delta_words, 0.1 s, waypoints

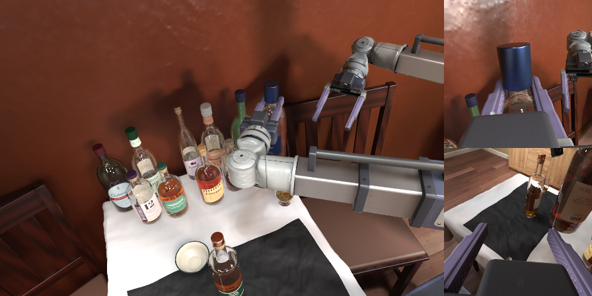R 230 554 669, -52 44 -73, -82 0 58, 80. L 68 451 646, 35 0 94, 94 0 -35, 31. Camera 922, -9 67 73, 99 13 0

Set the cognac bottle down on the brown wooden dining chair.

R up 1 cw 1 L right 29 up 1 near 10 cw 4 close 31
